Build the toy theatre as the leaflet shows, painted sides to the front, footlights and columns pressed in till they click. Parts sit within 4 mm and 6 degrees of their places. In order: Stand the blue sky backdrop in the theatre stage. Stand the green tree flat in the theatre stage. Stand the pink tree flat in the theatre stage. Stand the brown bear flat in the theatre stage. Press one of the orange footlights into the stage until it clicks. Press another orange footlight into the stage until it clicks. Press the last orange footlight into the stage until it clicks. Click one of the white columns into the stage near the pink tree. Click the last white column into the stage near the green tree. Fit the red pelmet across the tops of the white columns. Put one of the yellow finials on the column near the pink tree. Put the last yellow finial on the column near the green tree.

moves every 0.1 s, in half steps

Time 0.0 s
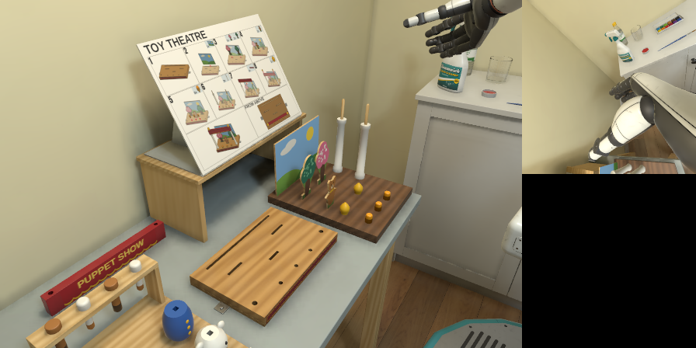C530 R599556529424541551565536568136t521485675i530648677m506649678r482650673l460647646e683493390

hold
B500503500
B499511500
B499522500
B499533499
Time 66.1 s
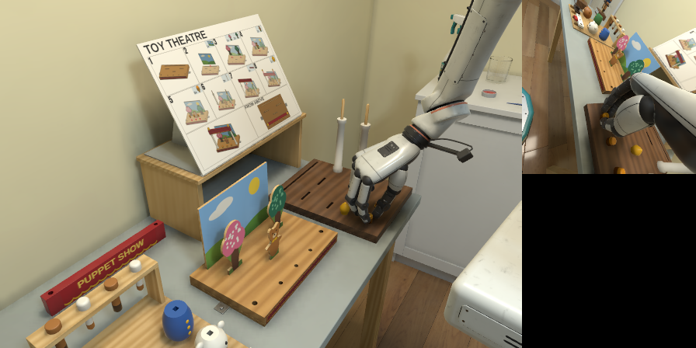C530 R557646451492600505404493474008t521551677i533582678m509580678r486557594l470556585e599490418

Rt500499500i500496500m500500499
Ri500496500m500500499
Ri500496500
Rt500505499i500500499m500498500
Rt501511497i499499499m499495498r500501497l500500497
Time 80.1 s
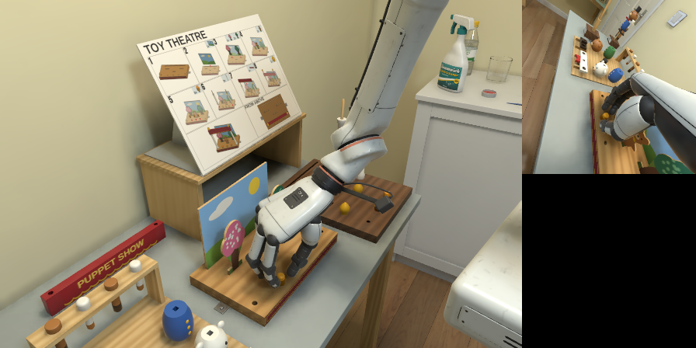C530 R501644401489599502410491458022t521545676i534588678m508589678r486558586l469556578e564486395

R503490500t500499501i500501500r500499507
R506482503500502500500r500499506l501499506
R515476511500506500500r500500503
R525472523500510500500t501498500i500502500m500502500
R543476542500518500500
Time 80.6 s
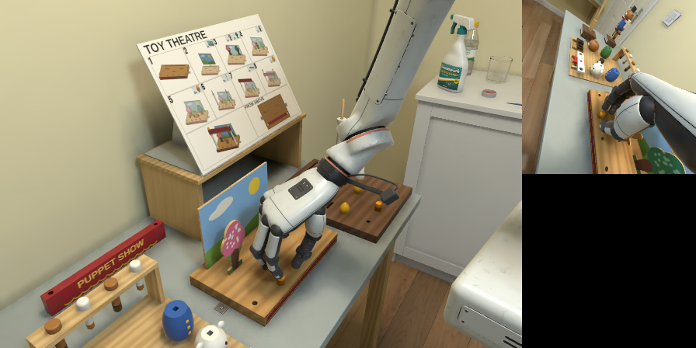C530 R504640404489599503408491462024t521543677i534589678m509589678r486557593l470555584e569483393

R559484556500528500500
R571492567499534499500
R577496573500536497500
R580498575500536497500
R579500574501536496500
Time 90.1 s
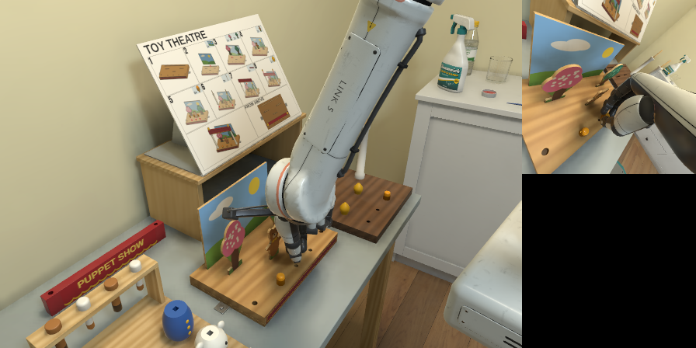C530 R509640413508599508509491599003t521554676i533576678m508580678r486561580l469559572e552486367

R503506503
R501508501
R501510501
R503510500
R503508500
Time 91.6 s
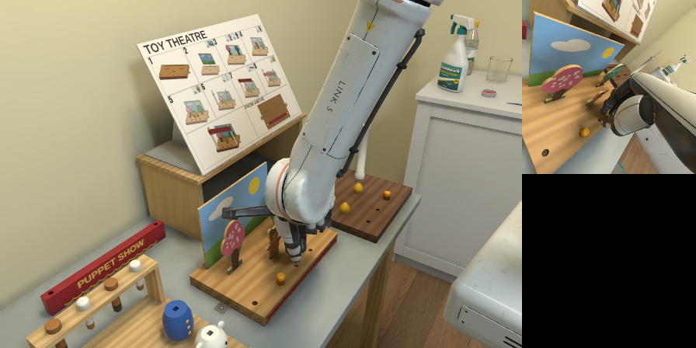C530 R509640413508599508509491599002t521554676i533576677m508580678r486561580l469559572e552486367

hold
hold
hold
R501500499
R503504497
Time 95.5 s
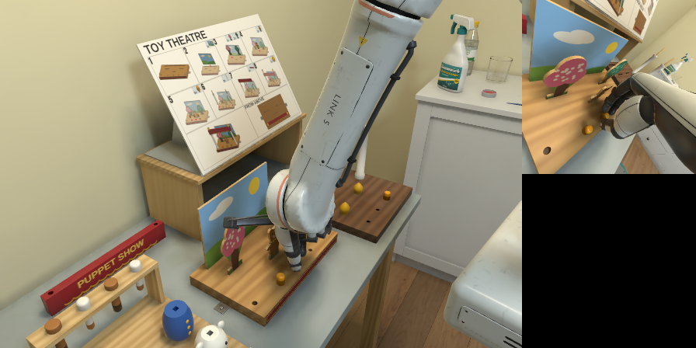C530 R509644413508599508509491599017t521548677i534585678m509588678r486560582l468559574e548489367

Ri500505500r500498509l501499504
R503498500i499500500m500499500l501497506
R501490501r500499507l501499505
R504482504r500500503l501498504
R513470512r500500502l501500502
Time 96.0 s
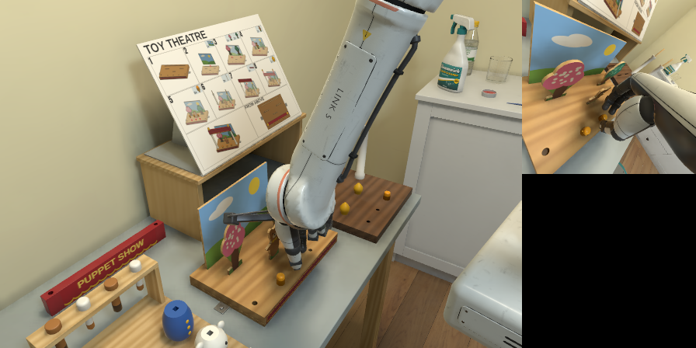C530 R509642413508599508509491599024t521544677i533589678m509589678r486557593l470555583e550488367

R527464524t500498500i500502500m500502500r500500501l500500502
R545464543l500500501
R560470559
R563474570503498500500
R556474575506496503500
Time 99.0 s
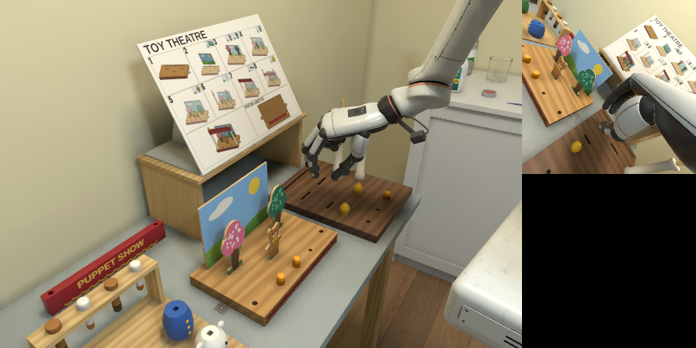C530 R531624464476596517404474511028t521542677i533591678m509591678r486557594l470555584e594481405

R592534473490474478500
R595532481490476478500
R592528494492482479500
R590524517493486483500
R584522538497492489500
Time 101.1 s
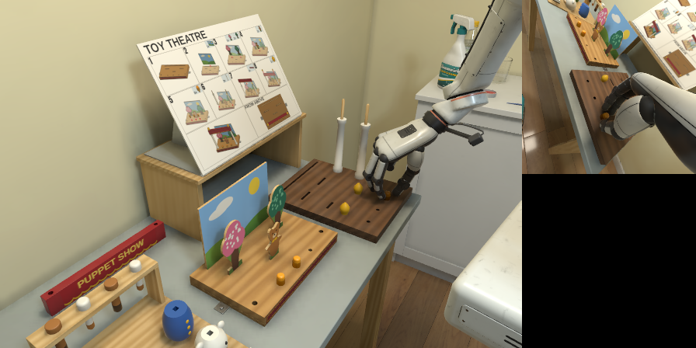C530 R575646475494600506400495493019t521546677i533588678m509587678r486557594l470555584e610496424

R499498499500500500500t500504500i500496500m500495500
Rt500504500i500496500m500495500
Rt500504500i500496500m500495500
R501500499t500504500i500496500m500495500
Rt500504500i500496500m500495500
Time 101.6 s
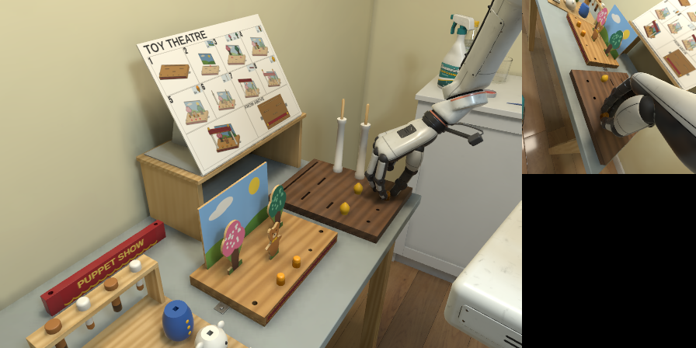C530 R575646475494600506400494492007t521552677i534582678m509580678r486557594l470555584e610496424

Rt500499500i500495500m500499500
Rt500503499i500499500m500498499
Rt501510497i499497499m500496498r500500497l501501498
Rt502516495i499496498m499493497r500500496l501501496
Rt501512496i499496498m499495497r500500496
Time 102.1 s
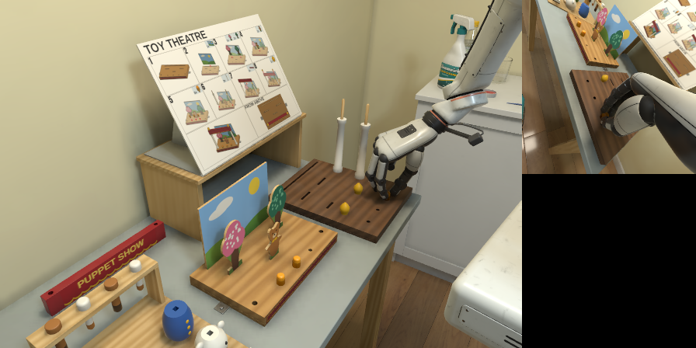C530 R575646475494600506400494492004t522554676i534581678m509578678r486557591l470556581e610496424

Ri499495498m499494497r500500496l501501496
Ri499494498m500495498r500500496l501501497
Ri499493498r500500496l501501497
Rr500501496l500501497
R500498497
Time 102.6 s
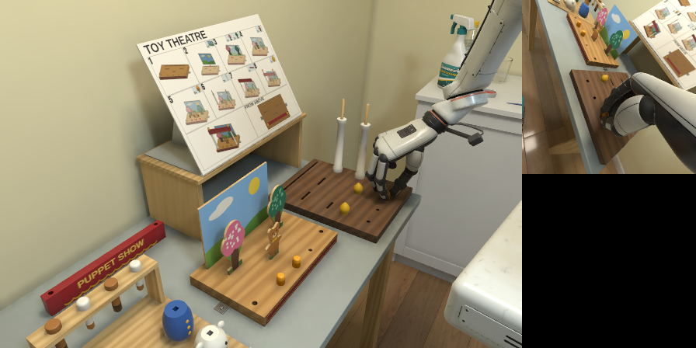C530 R575646475494600506400494492003t522554676i534580678m509577677r486558585l470558576e610496425

Rt500510497r499501496l500501497
hold
R498498496i498494498r499501497l500501497
hold
Rr500502498
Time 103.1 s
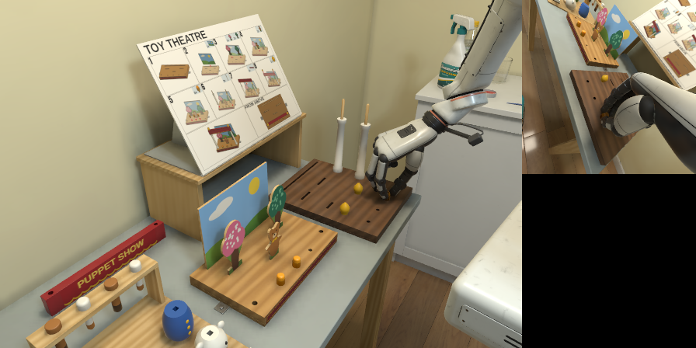C530 R575646475494600506400494493003t521554676i534580678m509577678r486559581l469559573e610496424

Rt501511497l500500499
Rt501513496i499493497m500495498r500502499
Rt501515496i498492497
R498496496t501515495m500494497
R498490496
R498478496t502515495
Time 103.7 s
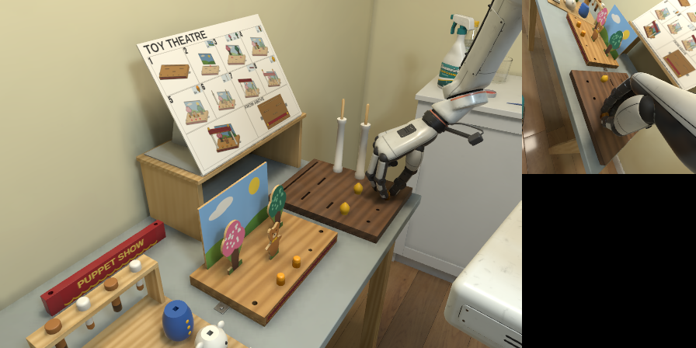C530 R575645475494600506400494493003t521554676i533580678m509577678r486561580l469559572e610495424

R498464496
R491454492
R481454485
R463462469t501513496m500495498
R445478450499500501500t501510497i499493498m500496498
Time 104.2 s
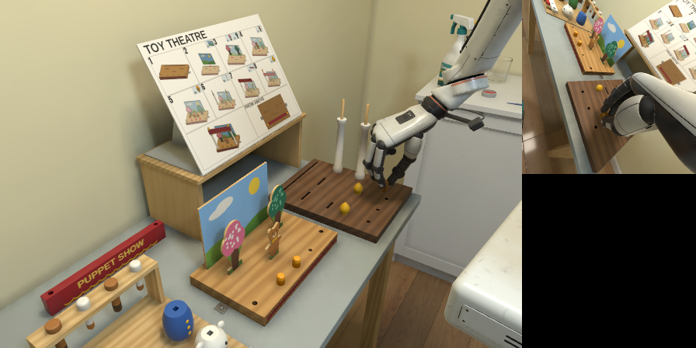C530 R571635473494600506400494492003t521554676i533581678m509577678r486561580l469559572e607487416

R430490437500500503500
R423498427t501512496i498492497m499495498
R418502423t501514495m499494497
R420502425500500503500t501515495i498491497
R420502425
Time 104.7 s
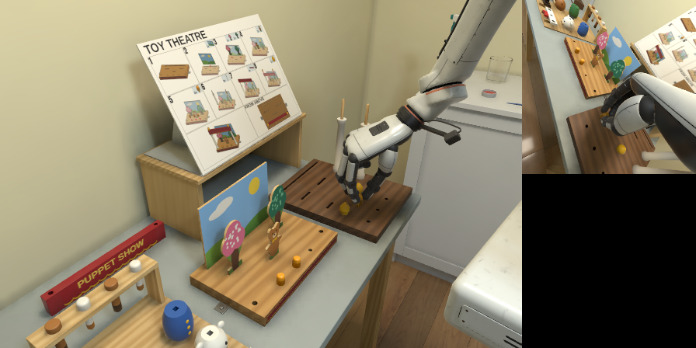C530 R551634455494600506400494493003t521555676i533581678m508577678r486561580l469559572e597482407

R420502425499500504500
R418504423
R420502428500498506500
R424504429
R434510435
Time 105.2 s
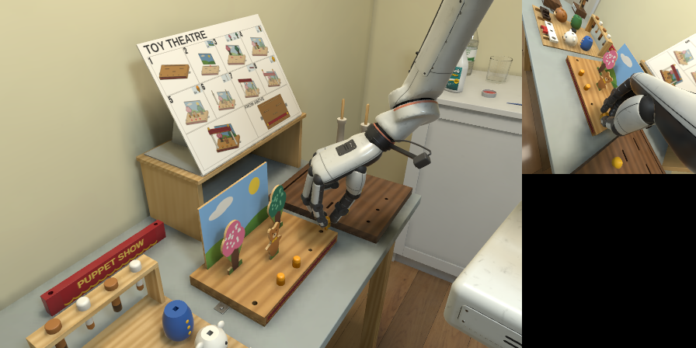C530 R527636433492600506401493492002t521555676i534580678m508577678r486561580l469559572e585479399

R451516450
R470518468
R485516484
R496510496
Rt501509497i498493497m500497498
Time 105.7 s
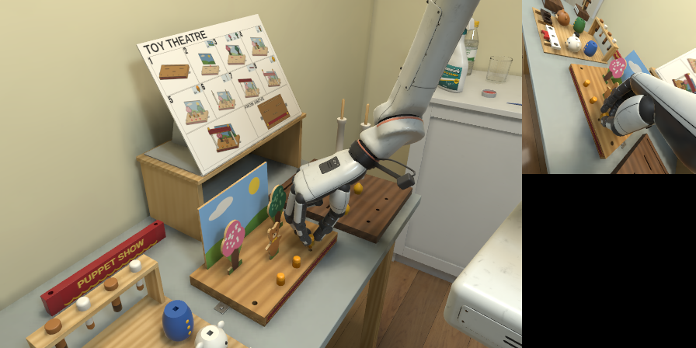C530 R519640425492599506401492492002t521555676i534580678m508577678r486561580l469559572e578482399

R501500501
Rm500497499
hold
hold
hold
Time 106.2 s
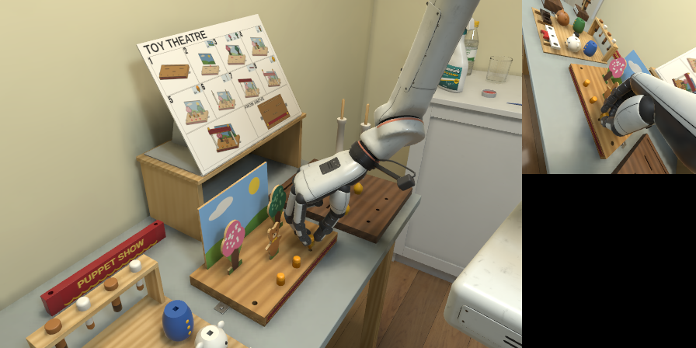C530 R519640425491599506401491492003t521554676i533580678m508577678r486561580l469559572e578482400

hold
R503498500
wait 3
R501500501
R503500503
R504500501
R504500501
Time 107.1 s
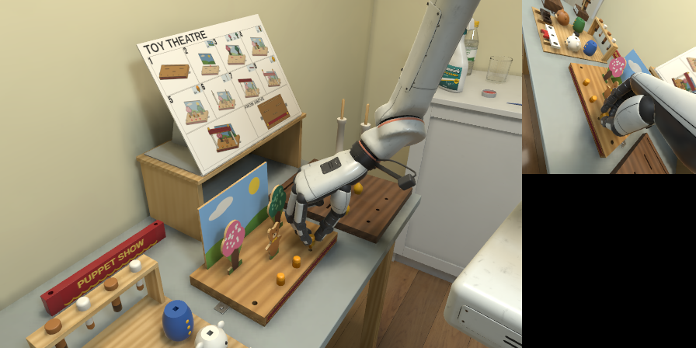C530 R519640425491599506401491492003t521554676i533580678m508577678r486561580l469559572e578482400

R503502500
R503504500
R501506499
R501506499
R501508499
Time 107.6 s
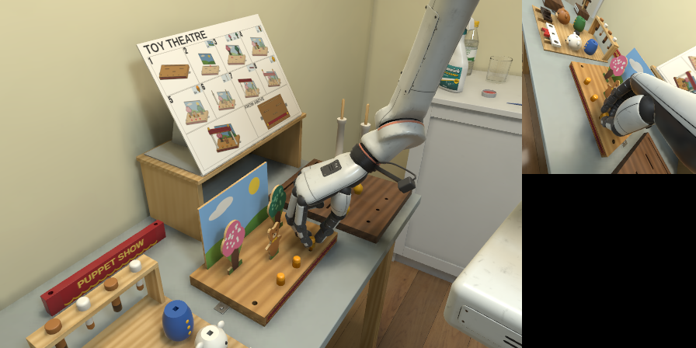C530 R520642425491599506401491492003t521554676i533580678m508577678r486561580l469559572e578483401

R501508499
hold
R503504500t501511496i498492497
Rt501513496i498491497m500496498
Rt501515496m500495498
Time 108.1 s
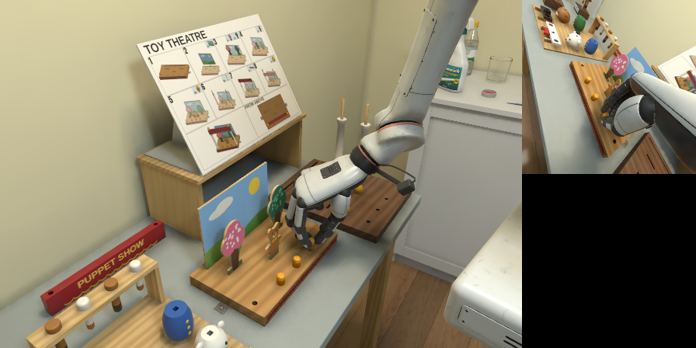C530 R519643425491599506401491492003t521554676i533580678m508577678r486561580l469559572e577484402

Ri498490497
hold
Rt502516494i498489496m500494497
R501508499t502517494i498488496m500493497
R501514499
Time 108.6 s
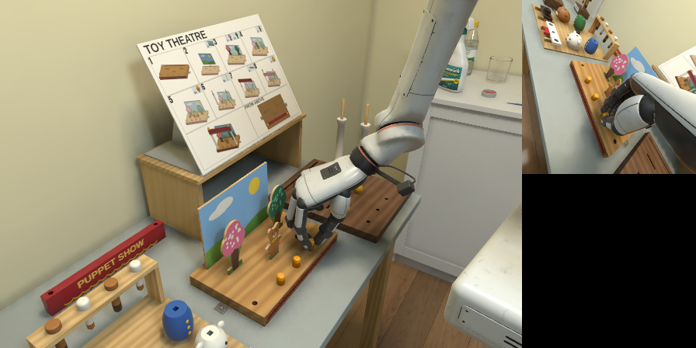C530 R519644426491599506401491492002t521555676i534580678m509577678r486561580l469559572e577484402

R503518497
R503520497t502517494
R503518497
R503512497t502518494i498491497m499492496
hold
hold
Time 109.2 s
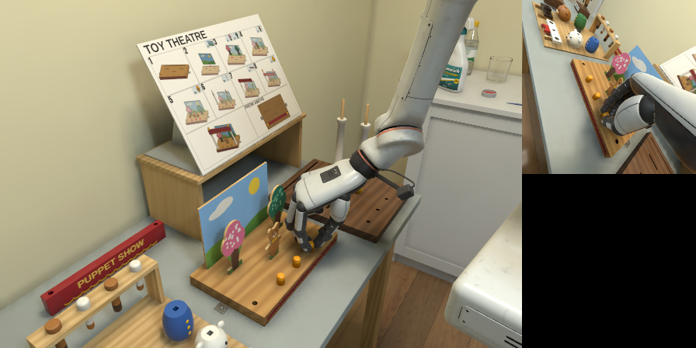C530 R519645425490599506401491492001t521555676i534580678m508576677r486561580l469559572e576486404

R503504497
R503496497
R503494497
R501494499t502515495i498492497m500493497
Rt502516494i498491496m500492496
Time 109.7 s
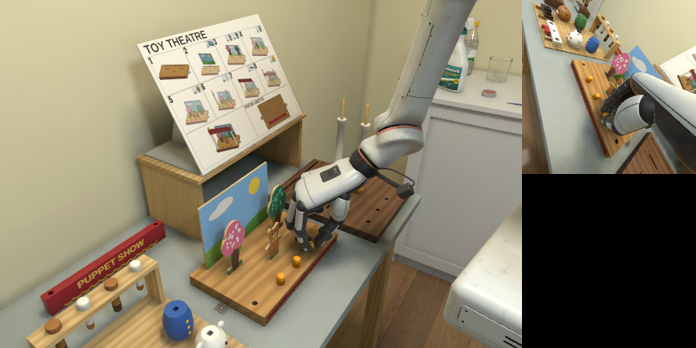C530 R519645425491599506401491492001t521555676i534580678m508576677r486561580l469559572e576485403

Rt502518493i498490496
Ri498489496m500491496
hold
Rt502514496i498492498m500493497
Rt500505499i499498499m500498499
Rt500499500i500501500m500501500
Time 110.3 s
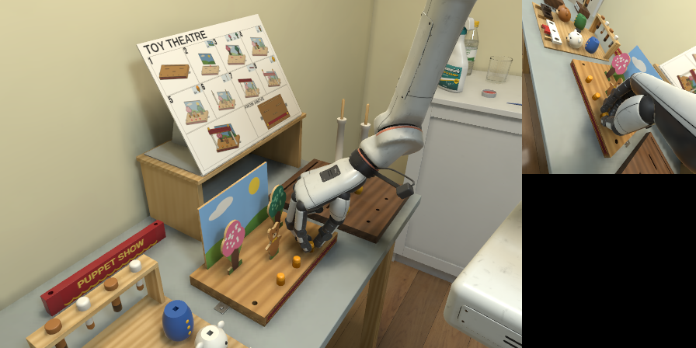C530 R519645425491599506401491492002t521555676i535581678m508576678r486561580l469559572e576485403

Ri500501500m500502500
Rt500499500i500502500m500502500
Rt500498500i500502500m500503500
Rt500494500i500506500m500508500r500499502l500499502
Rt500491500i499508500m500512500r500496505
Ri499505500r500497509l501497507
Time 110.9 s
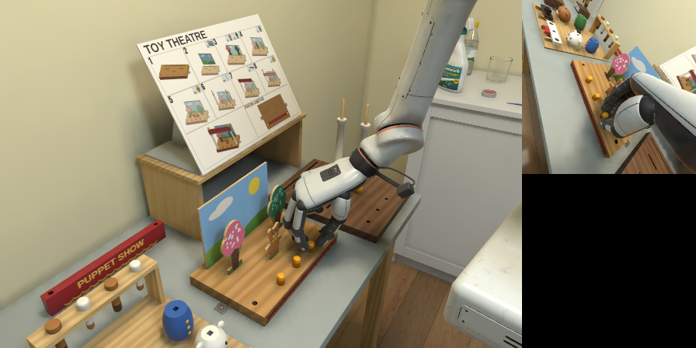C530 R519644425491599506401491492017t521548676i535588678m508585678r486559582l468558574e576485403

Rm500504500r500500506l501499504
Rr500500504l501498508
Rm501499500r500500503
R503496500l501499505
R503490500r500500503
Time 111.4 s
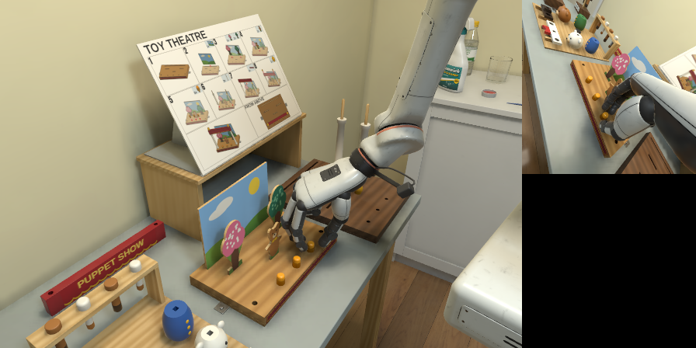C530 R519644425491599506401491492024t521544677i534589678m509589678r486557590l469555583e576485403

R501482501r500500503l501500502
R506470511r500500503
R514458526500502500500t500497500i500502500m500503500
R525454547499504501500t500494500i500506500m500506500
R533454565499504501500
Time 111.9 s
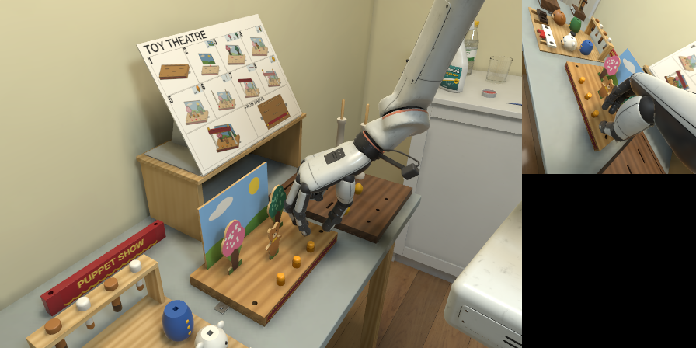C530 R522636431490599506401491493029t521541677i534592678m509592678r486557594l470555585e583480399

R541454580499504499500
R545456587500506497500i500501500
R548458590500506497500
R548460587500506497500
R550458588500506497500
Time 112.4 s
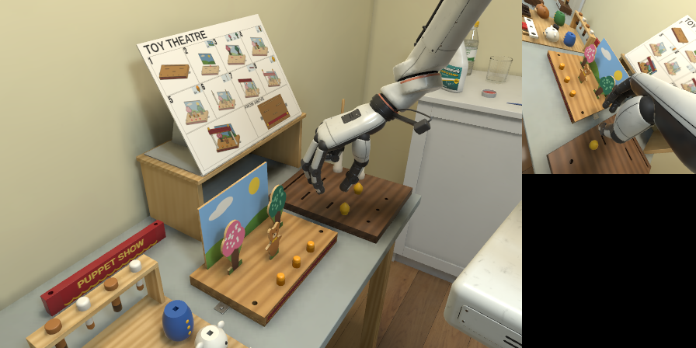C530 R534624454491599506400491498036t521538676i534595678m509595678r486557594l470555585e593478400

R548458584500506497500
R548458587500506497500
R548458587500504497500
R548456587500504497500
R548456587500506497500
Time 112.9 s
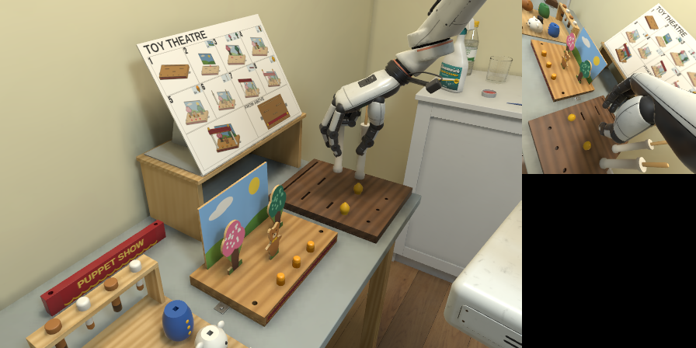C530 R546614475492600506400492502036t521538676i534595678m509595678r486557594l470555585e599479405

R548458587500506497500
R545460584501506499500
R545458584501506499500
R543466574501506499500
R537484558
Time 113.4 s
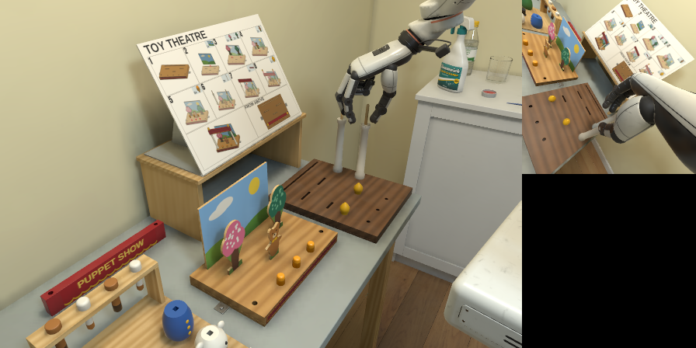C530 R560602501493600505401493508036t521538676i534595678m509595678r486557594l470555585e604485412

R526506537501502499500
R514530518
R504544498501502499500
R500546492
R498540490
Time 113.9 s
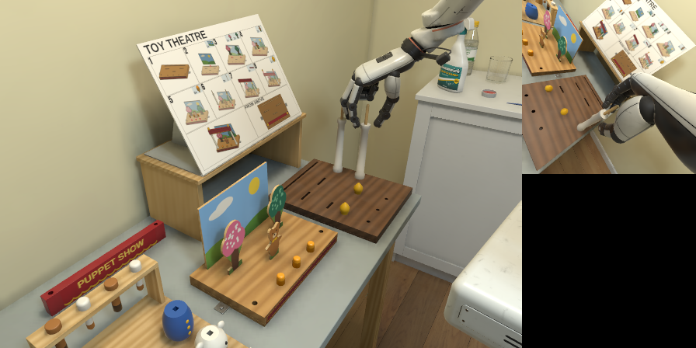C530 R564609506494600505401494510036t521538676i534595678m509595678r486557594l470555585e605490418

R500528492
R501520493
R500512494
R501506496
R500500497
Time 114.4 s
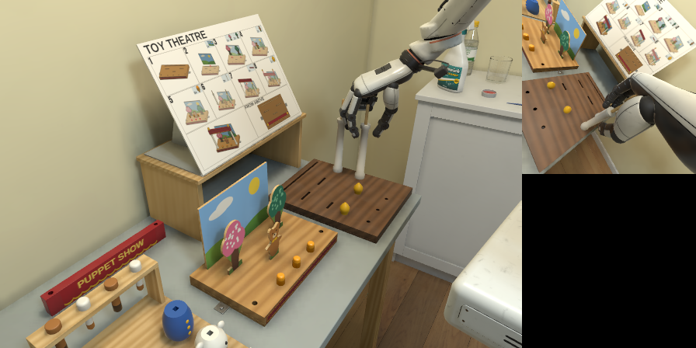C530 R564616504494600506401494510036t521538676i534595678m509595678r486557594l470555585e605491420

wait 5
R501496496
hold
R500498497
hold
hold
Rt501503500i500496500m500497500
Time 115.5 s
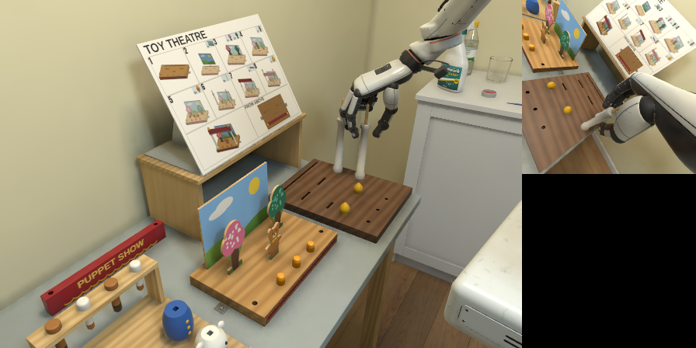C530 R564616504494600506401494510036t521538676i534595678m509595678r486557594l470555585e605491420

Rt501505500i500494500m500495500
Ri500494500
Rt500504500i500494500m500495500
Rt500503500i500494500m500495500
Rt500503500i500494500m500495500
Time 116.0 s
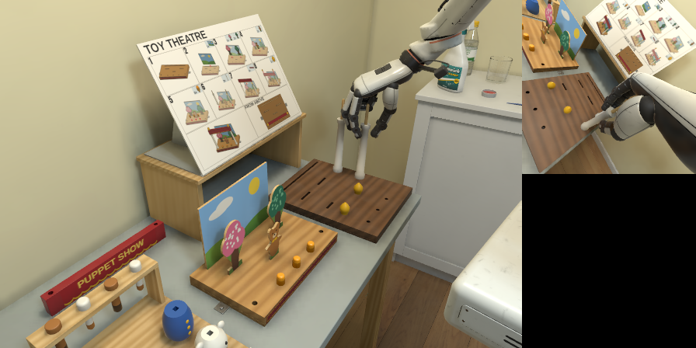C530 R564616504494600506401494510022t522544676i534587678m509588678r486557594l470555585e605491420

Rt500504500i500493500m500495500
Rt500504500i500493500m500495500
Rt500504500i500493499m500495500
Rt500499500i500498499m500495500
R500498497t500504499i499496499m500498499
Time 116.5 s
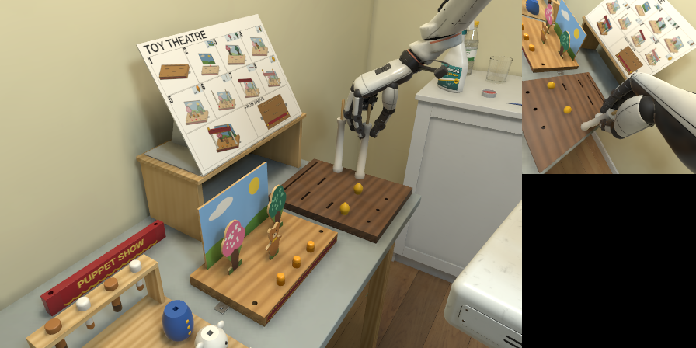C530 R564616504494600506401494510012t521546677i534579678m509581678r486557594l470555585e605491420

Rt501514496i498493498m499496497r500500497l500501497
Rt502519495i498492498m499495497r500500496l501500496
Rt502517495i498492497m499494497r500500496l501501496
Ri498491497m500492497r500500496l501501496
Rr500500496l501501496
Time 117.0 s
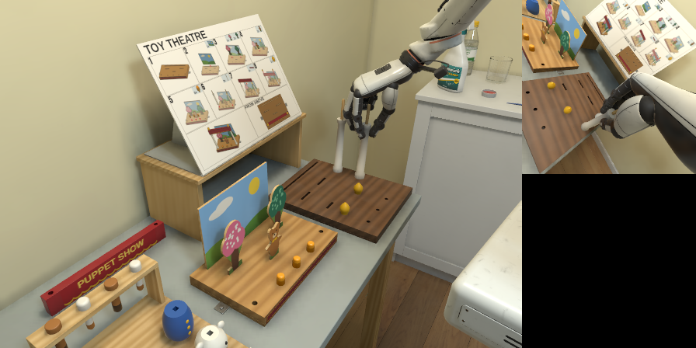C530 R563616504494600506401494510009t521549676i534578679m509582678r486557589l470556581e605491420

R500496497r500501496
Rr500501496l500501497
Rr500501496l500501497
hold
Rr499501497l500501497
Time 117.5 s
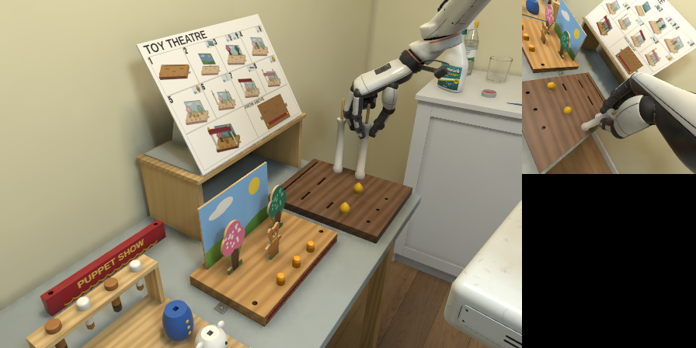C530 R563616504494600506401494510009t521549676i534578679m509581678r486558583l470558575e605491420

hold
hold
Rr500502498l500501499
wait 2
R500492497
R500484497
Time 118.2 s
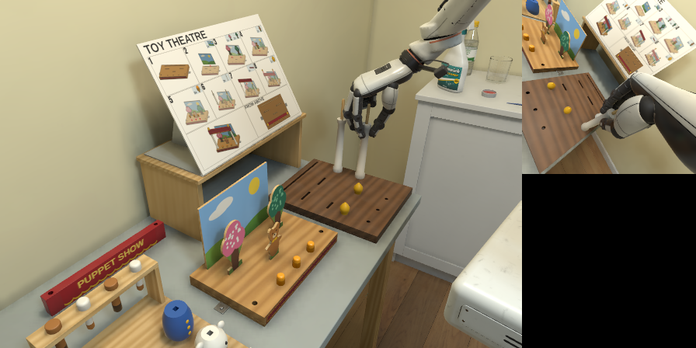C530 R563615504494600506401494510009t521549676i534578679m509581678r486560580l469560573e605491420

R500472497
R500460497
R495452490
R488450478500498500500
R474462457500496500500
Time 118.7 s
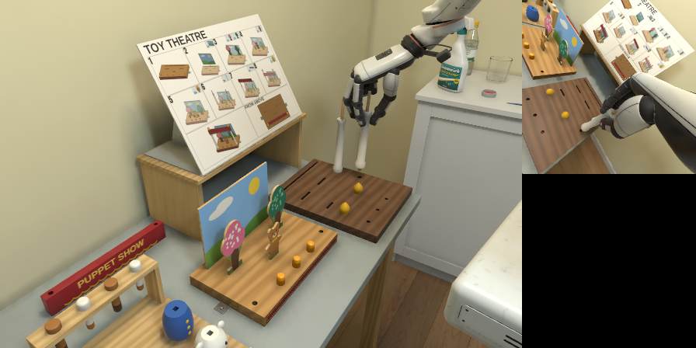C530 R562605502494600506401494509009t521549676i534578679m509581678r486560580l469560573e604486414

R460476440500494500500t503517495
R449490422500492500500
R445498412499492499500t503519494i497490496m499491496
R443502411497492500500t503521493i497488495m499490495
R442500409499492501500t503522492m499489495
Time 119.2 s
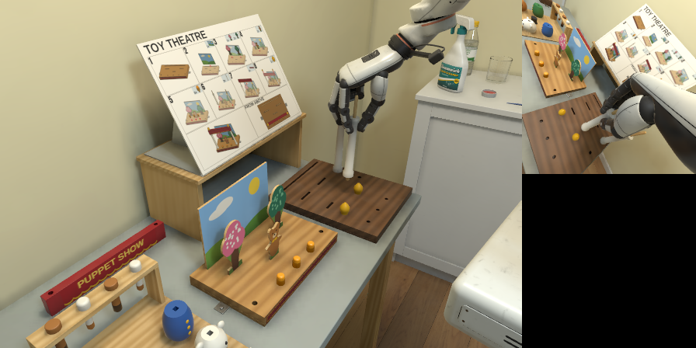C530 R548602482495600506400495503009t521549676i534578678m509581678r486561580l469560573e600477401

R444500409499492501500
R443500408500492500500
R443500411500492500500
R443500411499492501500
R446500411499492501500
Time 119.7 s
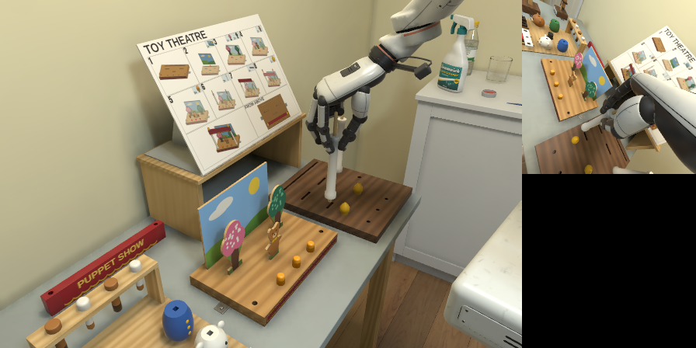C530 R532603457495600506400495496008t521549676i534577678m509581678r486561580l469560573e596472388

R444500409499492501500
R442500409499492501500
R443500411499492501500
R444500409500492503500
R444500409499492504500
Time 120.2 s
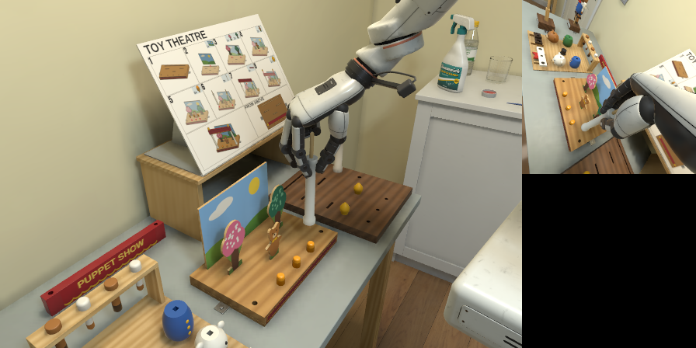C530 R516604433495600506401496489008t521549676i534577678m509581678r486561580l469560573e594469377

R443500411499492501500
R443500411499492501500
R445500412497492503500
R443500411497492503500
R445500412499492501500
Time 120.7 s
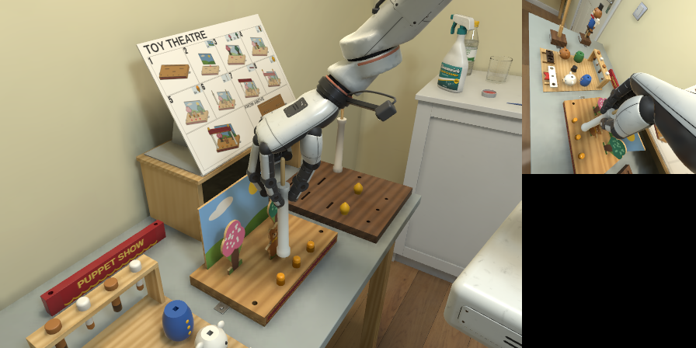C530 R502604411495600505402496482008t521549676i534577678m509581678r486561580l469560573e592468370

R446500414500492503500
R449504422499492504500
R459508436497494503500
R472512456497496503500
R486516474
